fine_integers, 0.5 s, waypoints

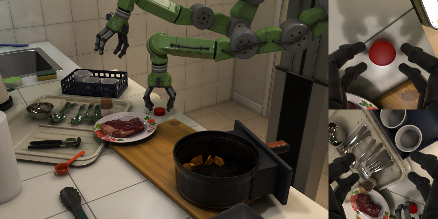R 656 -406 221, 38 -14 -91, -91 -22 -35, 82, tips 18 -49 146, 18 49 147, -18 49 147, -18 -49 147. L 549 -179 35, 0 0 -100, -80 60 0, 52, tips 18 33 147, 18 -35 147, -18 -35 147, -18 35 147. Camera 1182 883 622, -47 -77 -44, -85 53 -1
65607,-40567,22131,-22809,18624,-5850,8221,1842,-4919,14639,1842,4902,14669,-1842,4899,14670,-1842,-4901,14669,54874,-17895,3485,14102,-28045,-54,5193,1842,3337,14666,1842,-3455,14659,-1842,-3455,14659,-1842,3452,14659

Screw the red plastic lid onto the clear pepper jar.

65851,-40018,21122,-28980,10175,-6522,8235,1842,-4925,14636,1842,4934,14668,-1842,4934,14669,-1842,-4935,14668,54917,-17904,1418,14113,-28066,0,3375,1842,2353,14667,1842,-2523,14665,-1842,-2523,14665,-1842,2520,14664
